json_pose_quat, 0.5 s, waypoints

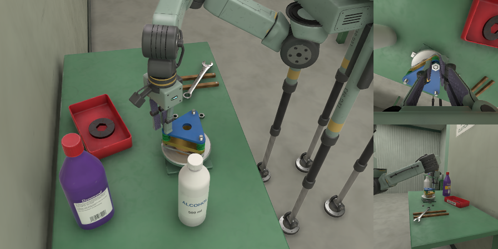R 694 154 142, 0 0 -100, 37 -93 0, 17. Base. Camera 847 765 816, -22 -64 -73, -95 31 2
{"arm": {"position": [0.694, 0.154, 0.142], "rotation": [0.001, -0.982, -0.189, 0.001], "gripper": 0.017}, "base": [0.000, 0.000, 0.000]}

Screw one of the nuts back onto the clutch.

{"arm": {"position": [0.693, 0.148, 0.144], "rotation": [0.000, -0.941, 0.338, 0.000], "gripper": 0.012}}
